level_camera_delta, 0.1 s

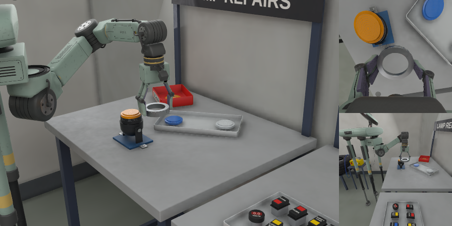R -58 477 1249, 1 100 0, 91 -1 41, 83. Base. Camera 615, -1 37 93, 100 3 0

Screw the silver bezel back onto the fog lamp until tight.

R458496522500493501488 B500500500
